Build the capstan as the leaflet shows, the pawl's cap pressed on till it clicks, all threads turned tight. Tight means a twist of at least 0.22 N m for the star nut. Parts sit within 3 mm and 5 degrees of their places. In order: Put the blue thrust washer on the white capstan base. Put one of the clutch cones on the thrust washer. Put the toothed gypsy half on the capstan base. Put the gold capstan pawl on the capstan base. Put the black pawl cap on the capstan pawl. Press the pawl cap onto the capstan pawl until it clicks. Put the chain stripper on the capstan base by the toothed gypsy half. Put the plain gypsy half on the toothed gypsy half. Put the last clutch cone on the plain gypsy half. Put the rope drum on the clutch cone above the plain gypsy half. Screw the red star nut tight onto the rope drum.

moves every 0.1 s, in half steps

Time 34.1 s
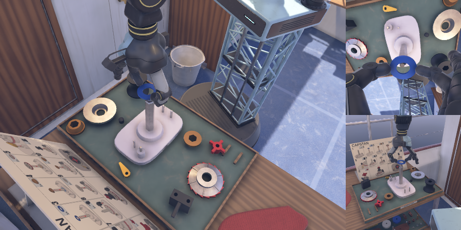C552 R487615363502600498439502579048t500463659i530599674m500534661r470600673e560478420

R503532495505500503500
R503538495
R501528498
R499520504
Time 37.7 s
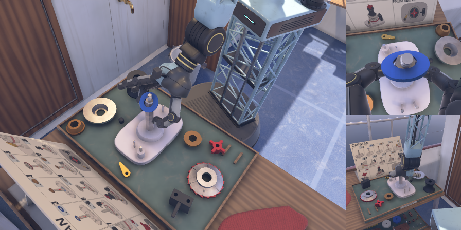C552 R487642362446573458438500579039t500468658i530624657m500530660r470624657e548481421

R503544502495500507500
R502546501
R499544502
R497538501502504501500
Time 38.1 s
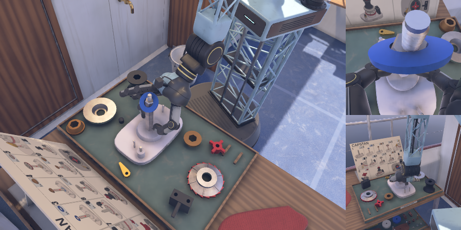C552 R487651362445572458439499579039t500468658i530624657m500530660r470624657e543489414

R502532501505506503500
R503526499505506503500
R500516500
R499508502
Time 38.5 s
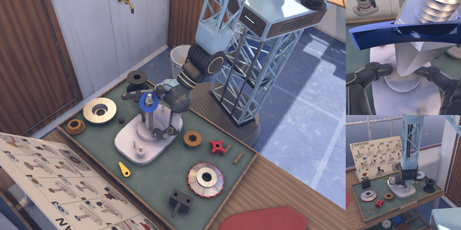C552 R487656362442572461441496581039t500468658i530624657m500530660r470624657e545494408

hold
hold
hold
R500488500
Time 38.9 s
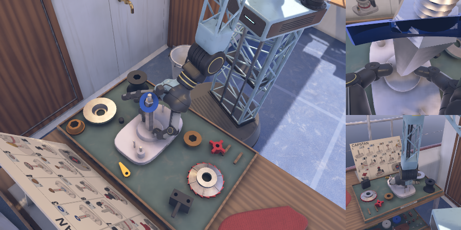C552 R488656362442572461441496581039t500468658i530624657m500530660r470624657e545494408

R500476500498498499500
R500462500497494498500e500468532
R497452501495494497500e498460542
R498444499496496495500e509452547
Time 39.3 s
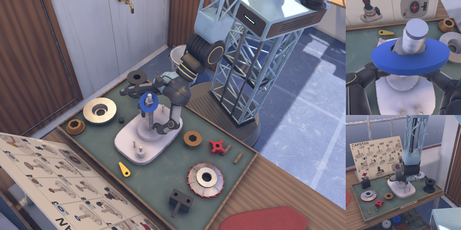C552 R488648362445572458439499579039t500468658i530624657m500530660r470624657e545488414

R500444500502498494500
R497454501507500490500
R497464498510500490500
R497480498507500493500
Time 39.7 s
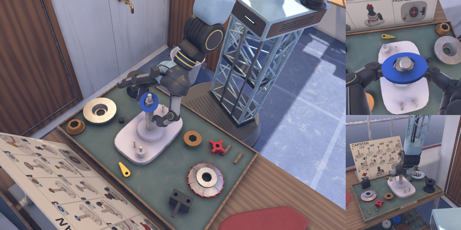C552 R487639362449577461439500579039t500468658i530624657m500530660r470624657e549480422

R501492498503500495500
R500500500501500498500
hold
hold
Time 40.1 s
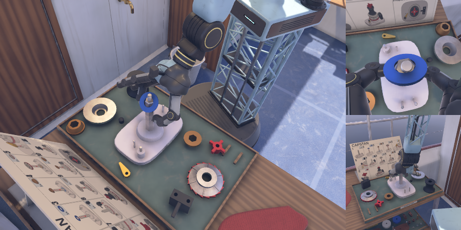C552 R487639362450578461439500579039t500468658i530624657m500530660r470624657e550479423

hold
Rt500498503m500502503
Rt500489511m500515512
Rt500464520m500537519
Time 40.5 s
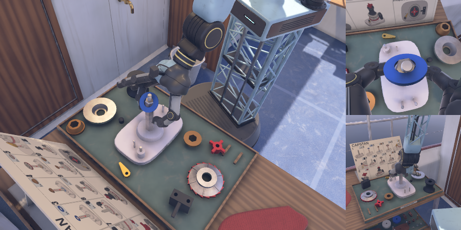C552 R487639362450578461439500579055t500462665i530624657m500540668r470624657e550479423

Rt500450516m500545515
Rt500453507m500538506
hold
Rt500486497m500513498
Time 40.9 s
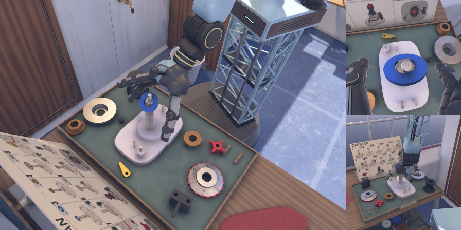C552 R487639362450578461439500579151t500410677i530624657m500585679r470624657e550479423

Rm500507499
hold
R500498500501500498500t500502500m500495500
R500492500503498495500t500506500m500490500
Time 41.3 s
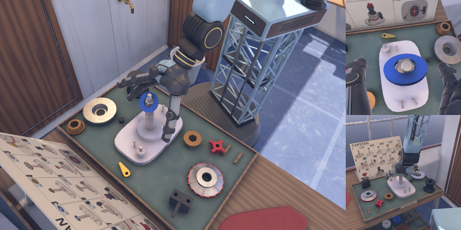C552 R487639362451578462438500579152t500410676i530624657m500586678r470624657e550479423

R499486502506496492500t500509500m500488500
R499484502508496488500t500510499m500490499
R499484502511496488500t500510499m500490499
R500486500511494488500t500508500m500490500
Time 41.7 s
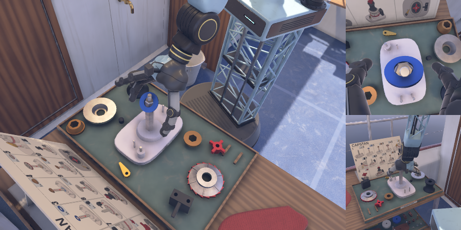C552 R487636362458584465436500577127t500422676i530624657m500572678r470624657e552476426

R500486500511494488500t500507500m500490500
R497486501512494486500t500507500m500489501
R499486497512494486500t500507499m500489500
R498488499511496488500t500508499m500488500
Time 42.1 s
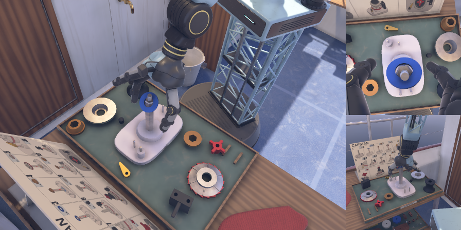C552 R488633362467590471433500574106t500430676i530624657m500559678r470624657e555475426

R497488501511496488500t500508500m500489500
R499488502511494488500t500509500m500489500
R498488499511494488500t500509500m500489500
R498490499512496486500t500510500m500495500
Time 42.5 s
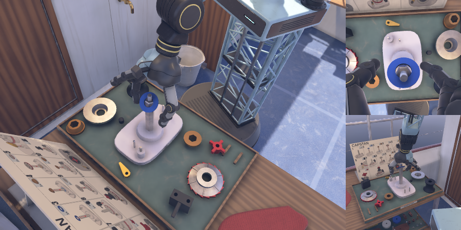C552 R487631362476594476430500572083t500439676i530624657m500546678r470624657e557475425

R498490499513496487500t500510500m500495500
R499488497512494489500t500510500
R498488499512494489500t500509500
R497488501511494488500t500504500m500499500
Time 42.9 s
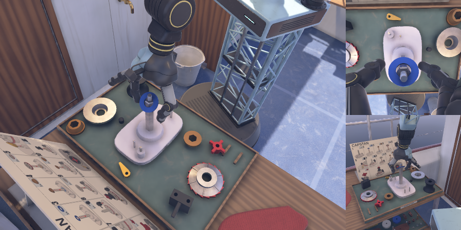C552 R487629362485598484428500569070t500450676i530624657m500543678r470624657e558476423

R498490499511496488500t500504500i500498501m500491499r500499501
R500488500512496489500t500501500i500501500m500499500r500500499
R500488500512496489500t500504500m500501500
R498488499512494489500t500504500r500501499
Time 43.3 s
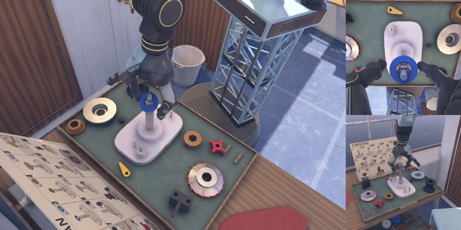C552 R488626362493599492426500567065t500452676i530625657m500541678r470623657e557478421

R497490501511496491500
R498490499508496491500
R500490500506496495500
R499492502505498496500
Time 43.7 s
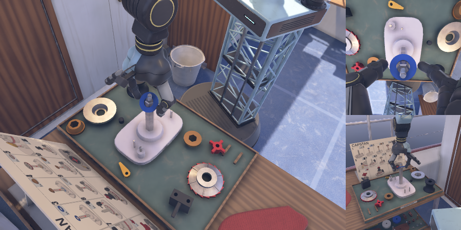C552 R487624362498600498424500565064t500455676i530625657m500542678r470625657e556479420

R500494500505498496500
R501494498
R500496500502500497500
R500496500501500498500
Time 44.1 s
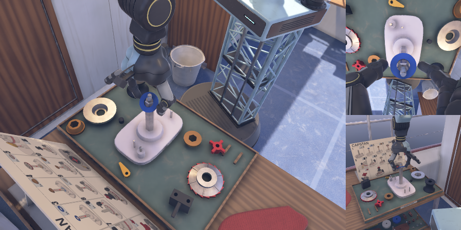C552 R488623362500600500424500565064t500455676i530625657m500542678r470625657e556480419

hold
R500500500
hold
R499500502t500504500m500497500
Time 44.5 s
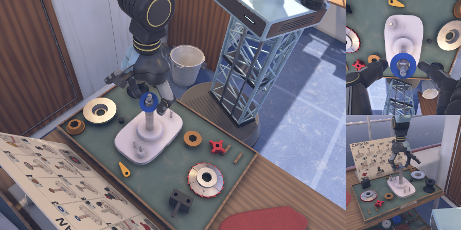C552 R488623362500600500423500564064t500455676i530625657m500542678r470625657e555480419

R497502501t500505500m500495500
Rt500505500
Rt500505500m500495500
Rt500505500m500495500
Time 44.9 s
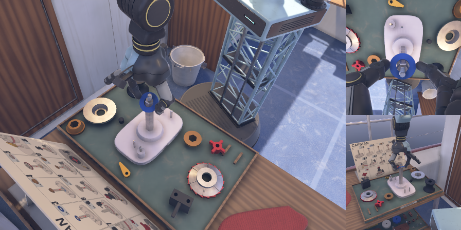C552 R487624362500600500423500564053t500460676i530625657m500536678r470625657e555480419

Rt500505500m500495500
Rt500500499m500499500
Rt500503499i500498501m500496499r500499501
Rt500506499i500493506m500491498r500494505
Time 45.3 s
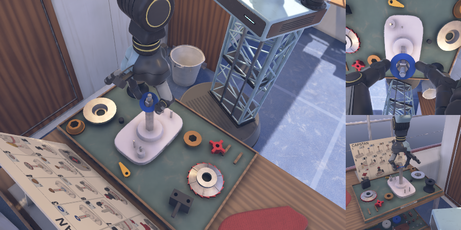C552 R487624362500600500423500564050t500461676i530623658m500535678r470624657e555480419

Rt500508499i500493506m500489498r500493506
Ri500492506m500489498r500492506
R500496500i500492506r500492506
R502492501494500505500i500492506r500492506
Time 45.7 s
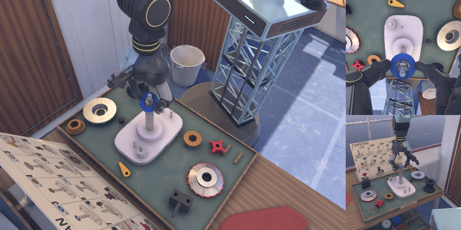C552 R487623362500600500423500564049t500462676i530614665m500534678r470615665e555480419

R502490504484500513500i500492505r500492505
R504490505476500520500i500492505r500492505
R503492507473500522500i500492505r500492505
R504496505473500522500i500492505r500492505
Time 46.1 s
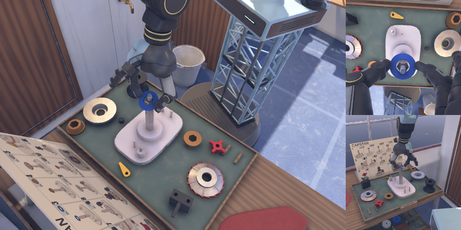C552 R487622362487598483423500564049t500462676i530604672m500534678r470605671e558474426

R504496505473500522500i500492504r500492505
R504496505474500524500
R504498505475500522500i500495502r500496502
R504498505478500519500
